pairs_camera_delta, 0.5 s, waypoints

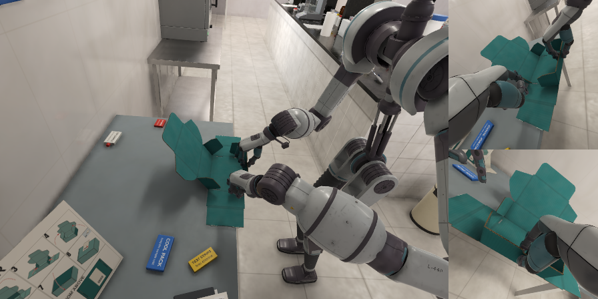R 96 64 1094, -15 77 62, -99 -12 -8, 1, tips 21 44 152, 30 65 154, 5 65 155. L 52 174 847, -13 73 67, 62 59 -52, 0, tips 44 -96 117, 40 -136 150, 8 -50 80. Base. Camera 1575, 8 -77 -63

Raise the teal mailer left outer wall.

R: position x=+0 y=+0 z=+0 grip=+31 thumb thumb_x=+0 thumb_y=-15 thumb_z=+1 index index_x=+0 index_y=+18 index_z=+0 middle middle_x=+0 middle_y=+18 middle_z=+0 | L: thumb thumb_x=+0 thumb_y=+0 thumb_z=+0 index index_x=+0 index_y=+0 index_z=+0 middle middle_x=+0 middle_y=+0 middle_z=+0 | base forward=+0 left=+0 turn_left=+0.0
